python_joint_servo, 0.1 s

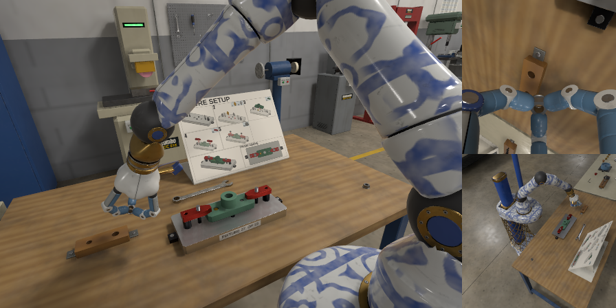R joints 2 40 48 110 -70 26 -74, 509 322 108, 37 29 -88, -91 29 -28, 12, tips 0 -14 131, 12 7 131, -12 7 131. Torso joints 581. Base. Camera -12 304 449, 82 -39 -41, -44 -90 -4
arm.servo_j([0.039, 0.692, 0.838, 1.925, -1.221, 0.461, -1.289])
arm.gripper.move(0.012)
arm.move_thumb(0.000, -0.014, 0.131)
arm.move_index(0.012, 0.007, 0.131)
arm.move_middle(-0.012, 0.007, 0.131)
torso.move(0.581)
base.move(0.000, 0.000, 0.000)

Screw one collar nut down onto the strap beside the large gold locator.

arm.servo_j([0.208, 0.775, 1.006, 1.831, -1.020, 0.704, -1.812])
arm.gripper.move(0.000)
arm.move_thumb(0.000, -0.010, 0.129)
arm.move_index(0.006, 0.003, 0.127)
arm.move_middle(-0.005, 0.003, 0.127)
